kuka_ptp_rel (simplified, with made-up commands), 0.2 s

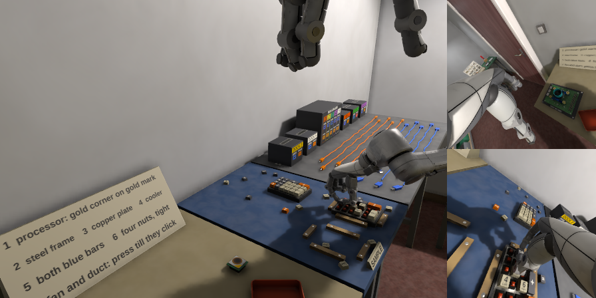R joints -29 12 -12 127 -30 -88 75, 290 -399 31, 0 0 -100, 37 -93 0, 4, tips 17 36 122, 19 64 124, 7 47 73, -11 45 65. L joints 98 46 -63 85 -109 88 -121, 673 48 521, 0 0 -100, -100 0 0, 104, tips 9 10 133, 25 -112 135, 6 -113 135, -11 -113 131. Torso joints 862. Base. Camera 874 288 542, -28 -89 -36, -95 32 -4

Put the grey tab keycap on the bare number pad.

R: PTP_REL {A1 -0.02, A2 -0.04, A3 0.05, A4 -0.36, A5 -0.01, A6 0.36, A7 0.13}
R: GRIP(4.2)
R: SET_thumb({thumb_x 0.1, thumb_y -4.4, thumb_z 0.7})
R: SET_index({index_x -0.1, index_y 3.1, index_z 1.0})
